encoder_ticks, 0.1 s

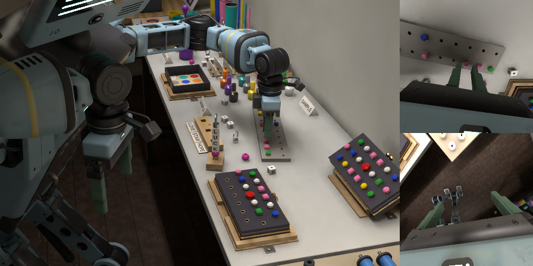R joints 24 118 34 131 -53 89 -129, 332 -314 260, 0 0 -100, 0 -100 0, 110. L joints 113 54 -83 98 85 -91 57, 532 315 52, 0 0 -100, 23 -97 0, 23. Torso joints 355. Base. Camera 670 -1060 827, -21 84 -50, 97 24 0
2317,3392,2434,3536,1448,3063,578,110,3328,2667,1100,3166,3020,1017,2696,23,355,0,0,2048

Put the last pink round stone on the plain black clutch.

2317,3392,2434,3536,1449,3063,578,110,3324,2667,1099,3166,3016,1021,2697,23,355,0,0,2048
